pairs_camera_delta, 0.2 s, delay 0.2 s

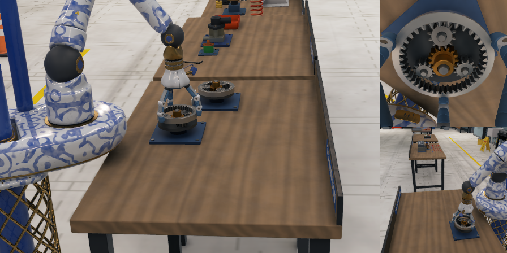R -42 -48 2057, 5 93 37, 32 34 -88, 125, tips 0 -71 147, 61 35 147, -61 35 147. Base. Camera 821, -6 -92 -38

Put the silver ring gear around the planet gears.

position x=+0 y=+8 z=+3 rotation rx=+0.0 ry=+0.0 rz=-0.1 grip=-15 thumb thumb_x=+0 thumb_y=+30 thumb_z=+1 index index_x=-40 index_y=-25 index_z=-2 middle middle_x=+40 middle_y=-24 middle_z=-2 | base forward=+0 left=+0 turn_left=+0.0
